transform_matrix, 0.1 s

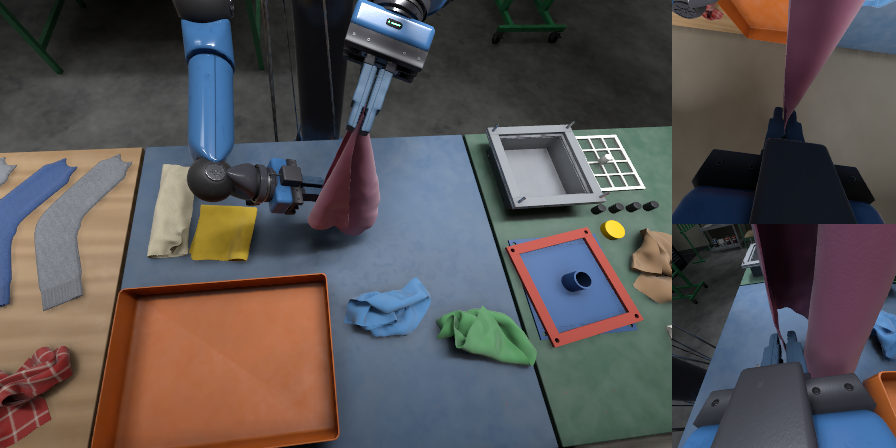R 436 24 161, -18 88 -44, 98 20 1, 12. L 478 56 411, 83 -29 -47, 26 96 -14, 6. Base. Camera 738 10 704, -39 5 -92, 0 100 6
right matrix: -0.095 0.979 -0.180 0.436 0.427 0.204 0.881 0.024 0.899 0.007 -0.438 0.161; gripper: 0.012
left matrix: -0.488 0.259 0.834 0.478 0.009 0.956 -0.293 0.056 -0.873 -0.135 -0.469 0.411; gripper: 0.006
base: 0.000 0.000 0.000

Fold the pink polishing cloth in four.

right matrix: -0.095 0.979 -0.180 0.433 0.427 0.204 0.881 0.024 0.899 0.007 -0.437 0.160
left matrix: -0.488 0.258 0.834 0.477 0.008 0.957 -0.291 0.056 -0.873 -0.136 -0.469 0.411; gripper: 0.005
